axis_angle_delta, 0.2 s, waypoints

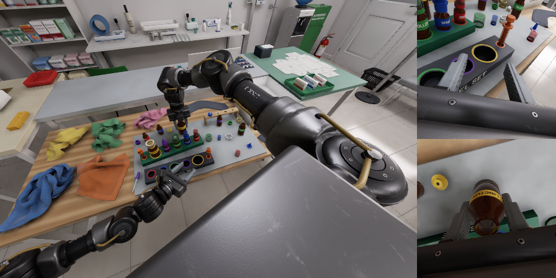R 654 -247 65, 0 0 -100, -28 -96 0, 46. L 398 -136 76, 37 -87 -31, -92 -39 0, 57. Base. Head -36 51. Camera 112 -45 636, 51 -37 -78, -59 -81 0

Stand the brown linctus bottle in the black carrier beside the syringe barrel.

right position: 0.0 0.0 0.7; rotation: -0.01 -0.99 0.10 0.1; gripper: 4.0
left position: 0.0 0.0 0.0
base: 0.0 0.0 0.0
